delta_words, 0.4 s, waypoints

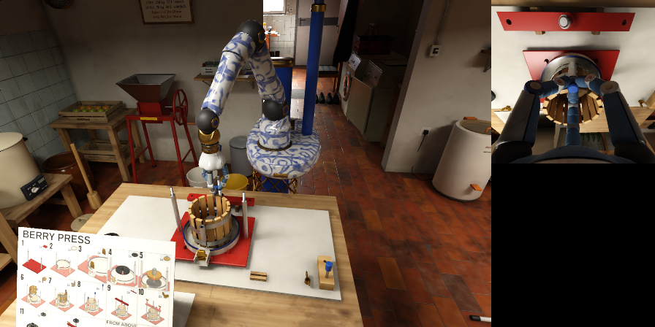R -126 573 788, 1 100 -4, 78 -4 -63, 11, tips 0 -13 146, 11 6 146, -13 8 146. Base. Camera 1545, -2 52 86, 100 3 0

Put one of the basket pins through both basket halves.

R down 1 tipaway 1 open 2t500498500i501500500m499501500 B501500500
